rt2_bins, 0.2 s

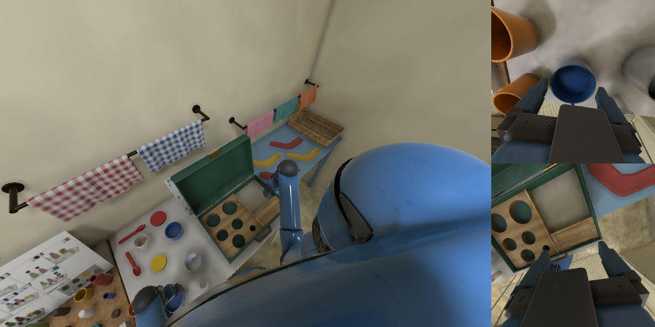R 393 -365 264, 17 0 -99, 0 -100 0, 94. L 251 249 68, -1 0 -100, 21 -98 0, 94. Base. Head -29 51. Camera 106 -37 986, 55 -31 -78, -49 -87 0

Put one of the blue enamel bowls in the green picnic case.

0 128 128 128 128 128 128 0 128 128 125 128 128 128 0 128 128 128 128 128
